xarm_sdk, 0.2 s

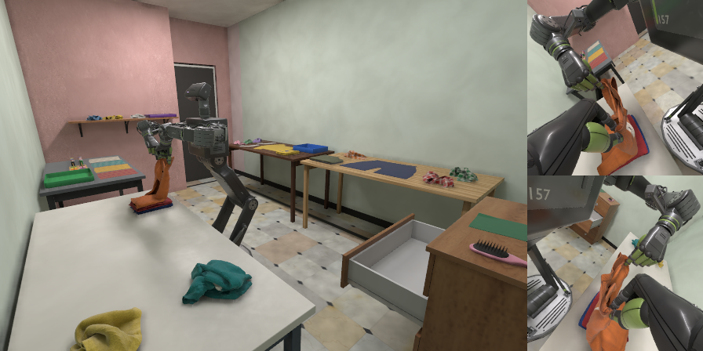R 318 -85 1055, -6 -1 -100, -8 100 0, 0, tips 10 41 124, 17 49 125, 6 45 63, -10 43 56, -22 42 51. L 303 81 1055, -6 0 -100, -8 100 0, 0, tips 15 -41 125, 16 -56 127, 6 -45 63, -10 -43 56, -22 -42 51. Base. Camera 719 1575 1370, -57 -78 -27, -80 59 -2
right.set_servo_cartesian([318.4, -85.4, 1055.3, -179.9, -3.3, -175.5])
right.set_gripper_position(0)
right.move_thumb(10.3, 41.2, 124.4)
right.move_index(17.3, 49.3, 125.0)
right.move_middle(6.3, 44.7, 63.1)
right.move_ring(-10.0, 43.3, 55.6)
right.move_little(-21.9, 41.8, 50.9)
left.set_servo_cartesian([303.3, 81.2, 1054.5, 179.8, -3.3, -175.6])
left.set_gripper_position(0)
left.move_thumb(14.9, -41.3, 125.0)
left.move_index(16.0, -56.1, 126.7)
left.move_middle(6.5, -45.0, 62.5)
left.move_ring(-10.0, -42.8, 55.9)
left.move_little(-22.0, -42.1, 50.8)
base.move(0.0, 0.0, 0.0)

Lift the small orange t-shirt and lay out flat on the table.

right.set_servo_cartesian([307.7, -85.7, 1040.5, -180.0, -3.8, -175.9])
right.move_thumb(20.4, 80.8, 102.2)
right.move_index(25.4, 11.4, 99.8)
right.move_middle(6.3, 44.7, 63.0)
right.move_ring(-10.1, 43.5, 55.3)
right.move_little(-21.3, 41.0, 51.2)
left.set_servo_cartesian([293.6, 81.2, 1040.8, 179.9, -3.8, -176.1])
left.move_thumb(20.5, -82.4, 101.5)
left.move_index(25.6, -13.7, 101.1)
left.move_middle(6.5, -44.9, 62.4)
left.move_ring(-10.1, -43.1, 55.8)
left.move_little(-21.7, -42.1, 50.7)
base.move(-0.2, -0.2, 0.0)
